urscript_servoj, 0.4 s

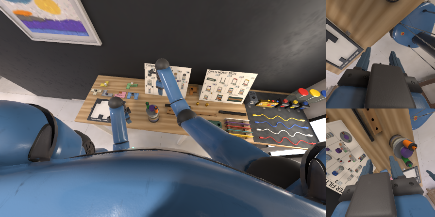R joints -31 40 70 0 -111 139, 572 75 301, -1 0 -100, -95 31 1, 50. L joints 18 -8 120 0 -112 -69, 363 306 201, 0 0 -100, -78 -62 0, 56. Torso joints 791. Base. Camera 95 8 947, 46 6 -89, 13 -99 0
servoj([-0.5332, 0.6960, 1.2274, 0.0030, -1.9289, 2.4177]) # right
rq_move(119) # right
servoj([0.3096, -0.1352, 2.0873, 0.0011, -1.9531, -1.2100]) # left
rq_move(104) # left
set_torso([0.791])
set_base([0.000, 0.000, 0.0000])

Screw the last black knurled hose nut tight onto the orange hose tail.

servoj([-0.5145, 0.7219, 1.1828, 0.0003, -1.9035, 2.3544]) # right
servoj([0.3084, -0.1340, 2.0856, 0.0007, -1.9534, -1.2090]) # left
set_base([0.000, 0.000, -0.0001])
